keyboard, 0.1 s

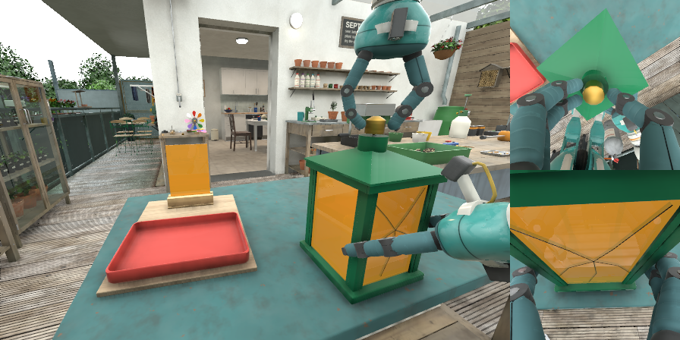R 210 191 286, -27 58 77, 94 -1 33, 126, tips 0 -78 143, 12 73 146, -12 70 147. L 188 18 343, 0 100 1, 94 1 -34, 30, tips 0 24 146, 12 -23 147, -12 -24 146. Base. Head 29 16. Camera 277, 0 28 96, 100 0 0

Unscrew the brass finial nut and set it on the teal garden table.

R> x9 L> x1
